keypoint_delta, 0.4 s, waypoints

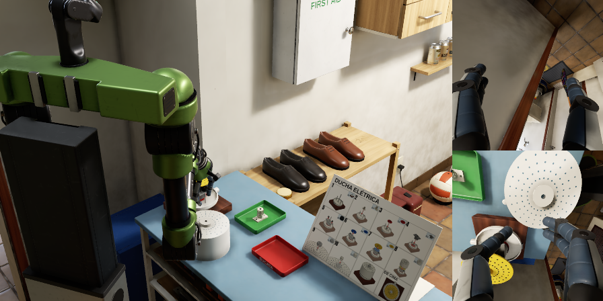R -105 1085 1589, -1 100 0, -59 -1 -81, 49, tips 0 -34 145, 12 32 147, -12 33 147. L -855 1017 1924, -21 88 43, -37 33 -87, 126, tips 0 75 145, 12 -74 147, -12 -74 147. Base. Camera 2129, -1 49 87, 100 2 0

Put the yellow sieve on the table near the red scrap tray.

R480470600491500488509500512t500508500i500493500m500493500 L500501501500499499500499499 B500501500
